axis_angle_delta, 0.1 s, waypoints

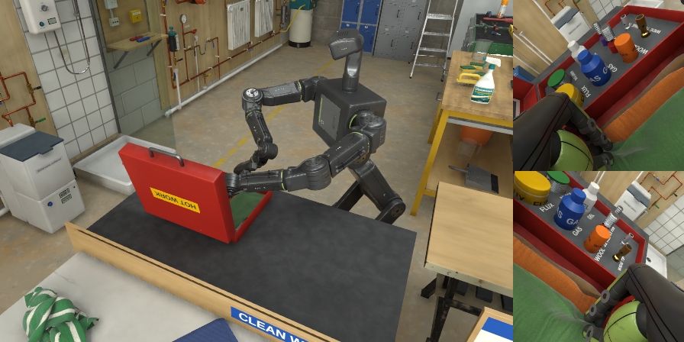R 476 -11 51, 3 3 -100, 75 -66 0, 0, tips 15 27 124, 22 41 122, 6 43 123, -10 43 56, -22 42 51. L 617 118 54, -6 -5 -100, -57 82 0, 0, tips 15 -29 124, 22 -43 123, 6 -43 123, -11 -43 56, -22 -42 51. Base. Camera 828 1225 996, -26 -79 -56, -95 31 1

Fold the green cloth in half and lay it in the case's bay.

right position: -0.2 0.1 0.0; rotation: 0.11 -0.08 0.99 0.8; gripper: 0.5; thumb: 0.0 0.5 -0.1; index: 0.2 1.7 0.3; middle: 0.0 1.5 0.2; ring: 0.0 -0.3 0.6; little: 0.1 -0.2 0.6
left position: -0.1 0.1 0.0; gripper: 0.5; thumb: 0.0 -0.4 0.0; index: 0.2 -1.5 0.3; middle: 0.1 -1.5 0.1; ring: 0.1 0.2 0.6; little: 0.1 0.2 0.5
base: 0.0 0.0 0.0
